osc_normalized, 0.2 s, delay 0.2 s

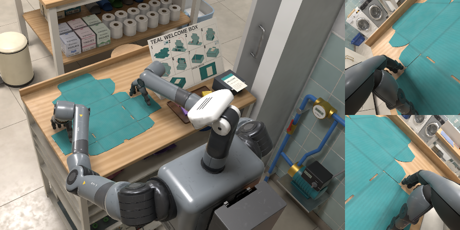R 749 -224 27, -19 -3 -98, 97 13 -19, 96, tips 17 -13 122, 29 106 123, 6 108 124, -18 107 121. L 725 168 27, -19 2 -98, -98 7 19, 96, tips 17 13 122, 29 -106 123, 6 -109 124, -18 -107 121. Base. Camera -357 536 1357, 51 -45 -73, -57 -81 10

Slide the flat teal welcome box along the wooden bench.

[-0.121, 0.019, 0.003, 0.000, 0.000, 0.000, -1.00, 0.000, 0.000, 0.000, 0.000, 0.000, 0.000, 0.000, 0.000, 0.000, 0.000, 0.000, 0.000, -0.120, 0.005, 0.000, 0.000, 0.000, 0.000, -1.00, 0.000, 0.000, 0.000, 0.000, 0.000, 0.000, 0.000, 0.000, 0.000, 0.000, 0.000, 0.000, 0.000, 0.000, 0.000]
